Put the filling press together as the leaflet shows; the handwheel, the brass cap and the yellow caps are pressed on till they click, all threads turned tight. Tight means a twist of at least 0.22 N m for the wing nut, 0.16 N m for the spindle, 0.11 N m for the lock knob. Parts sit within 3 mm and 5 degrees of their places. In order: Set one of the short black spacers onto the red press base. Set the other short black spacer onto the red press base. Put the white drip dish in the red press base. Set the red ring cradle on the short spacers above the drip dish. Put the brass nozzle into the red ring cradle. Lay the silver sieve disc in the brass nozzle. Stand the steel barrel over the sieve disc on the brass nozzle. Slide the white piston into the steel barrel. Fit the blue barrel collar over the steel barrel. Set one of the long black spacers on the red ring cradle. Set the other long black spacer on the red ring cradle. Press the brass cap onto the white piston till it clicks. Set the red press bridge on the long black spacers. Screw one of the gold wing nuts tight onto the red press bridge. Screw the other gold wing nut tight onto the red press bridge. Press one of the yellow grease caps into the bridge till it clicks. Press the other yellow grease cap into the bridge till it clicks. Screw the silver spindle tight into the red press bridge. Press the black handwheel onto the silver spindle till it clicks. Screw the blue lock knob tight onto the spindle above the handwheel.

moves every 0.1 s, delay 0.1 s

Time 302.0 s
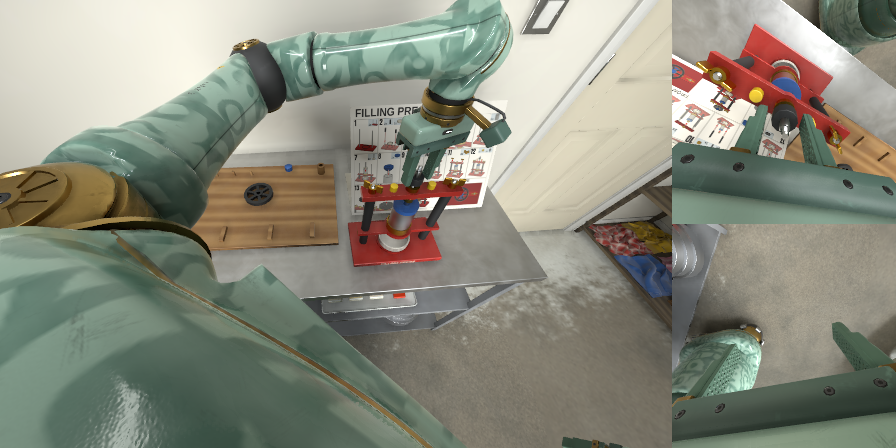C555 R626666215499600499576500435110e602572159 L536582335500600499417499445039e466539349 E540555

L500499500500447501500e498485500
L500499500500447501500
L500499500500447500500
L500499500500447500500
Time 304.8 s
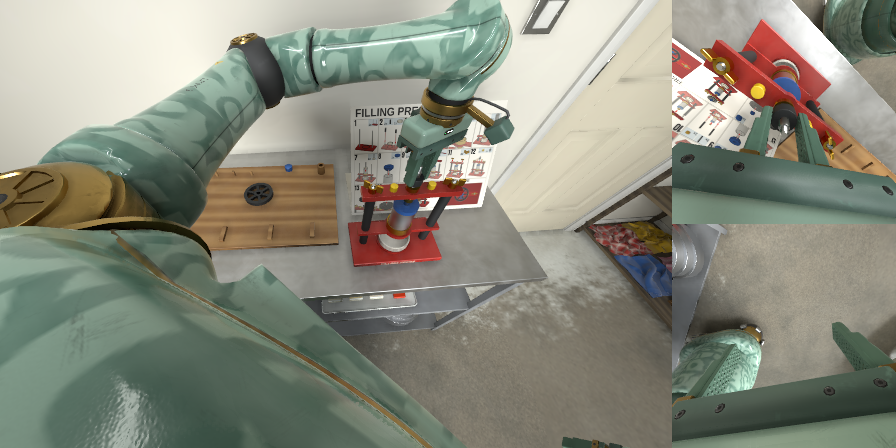C555 R626666215499600499576500435110e602572159 L536582335499600499403499477028e466542349 E540555

L500501500500553499500
L500501500500550499500
L500501500499531499500
hold
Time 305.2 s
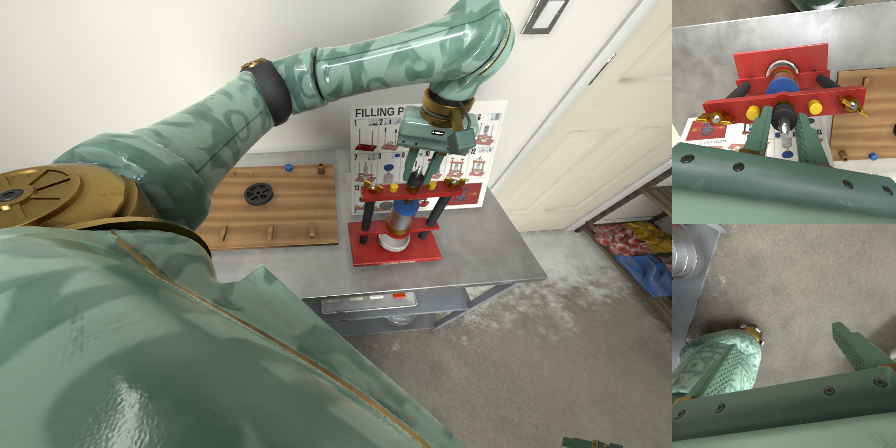C555 R626666215499600499576500435110e602572159 L536582335499600499406499533028e468547348 E540555

L500500500500501499500
hold
L500500500500496499511
L500500500500478500500e498498501
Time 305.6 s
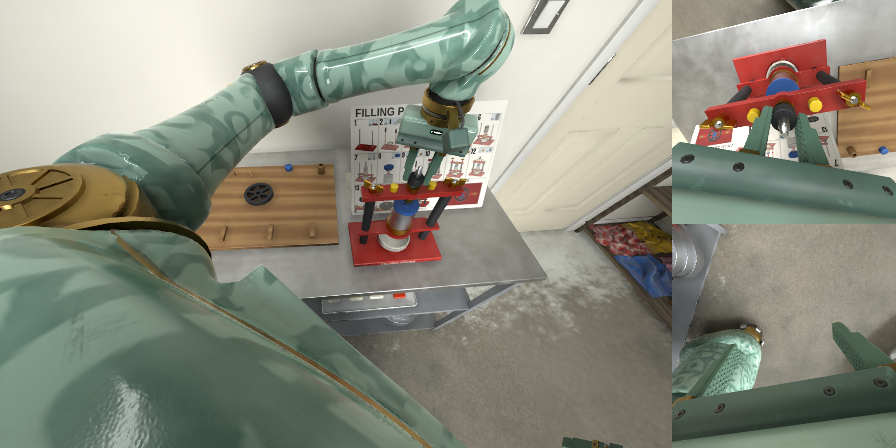C555 R626666215499600499576500435110e602572159 L536582335499600499404500528039e468547348 E540555

L500500499500458500500
L500500499500448500500
L500499500500446500500
L499499500500447500500
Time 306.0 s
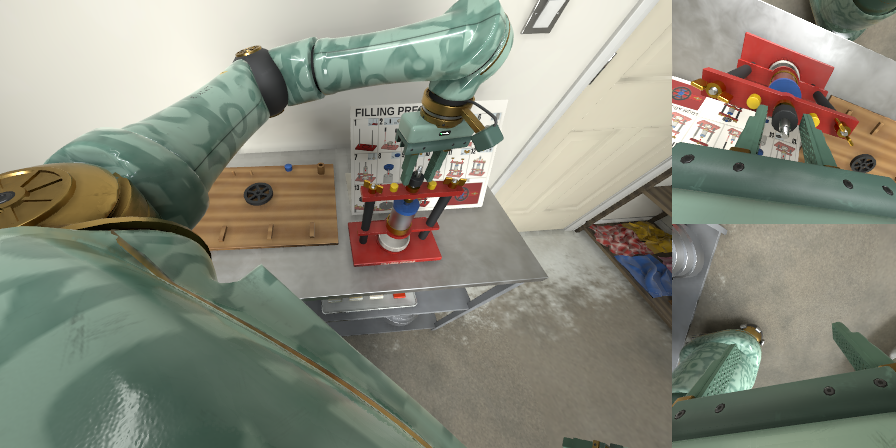C555 R626665215499600499576500435110e602572159 L536582335500600499412500453039e466541349 E540555

L499499500500447501500e498485500
L500499500500448501500
L500499499500447500500
L500499500500446500500
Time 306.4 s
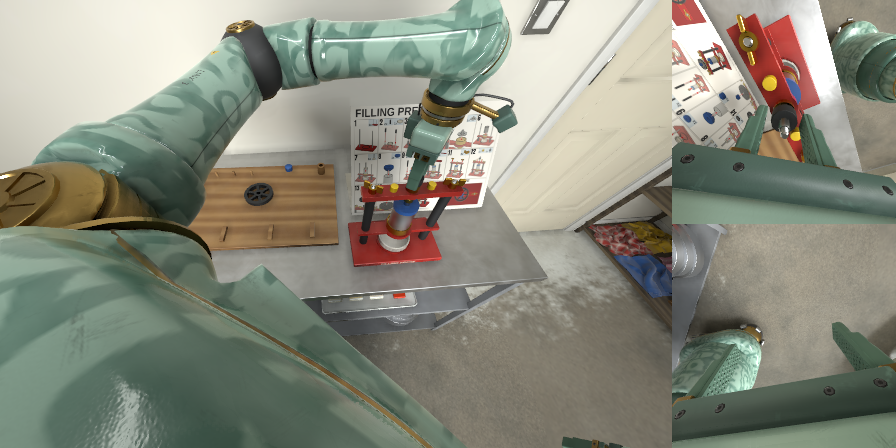C555 R626666215499600499576500435110e602572159 L536583335500600499463499407039e465534349 E540555

L499499500500447501500
L499499500500447501500
L500499499500447500500
L500499499500447500500
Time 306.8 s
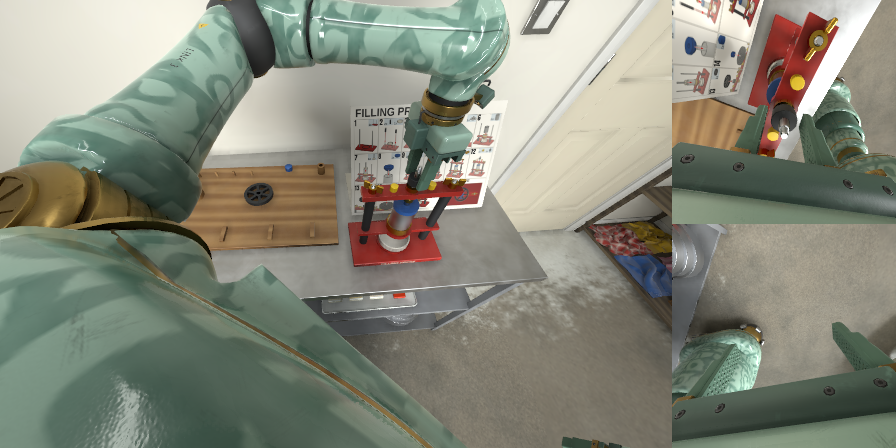C555 R626666215499600499576500435110e602572159 L536582335500600500552500414039e465526348 E540555

L500499500500448500500
L500500500499448500500e500486498
L500500499499448500500
L500499499500447501500
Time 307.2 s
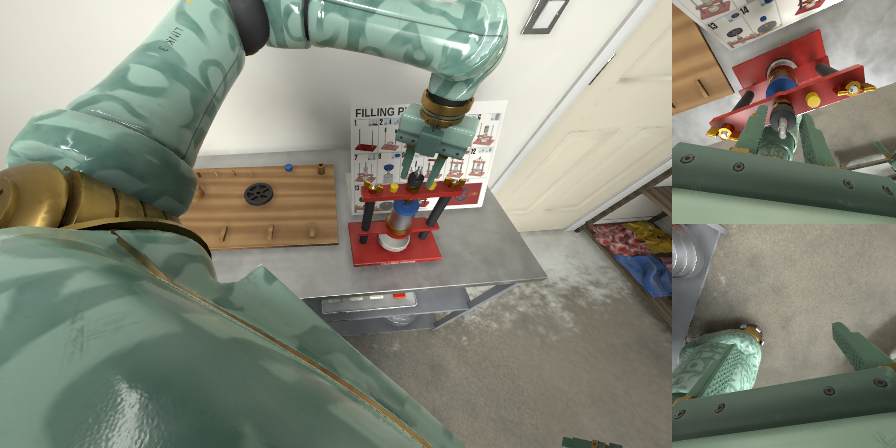C555 R626665215499600499576500435110e602572159 L536582334500600499598500478039e465519346 E540555

L499498500500455501476
L499499500500492500500
L500500500500531499500
L501500500500550499500
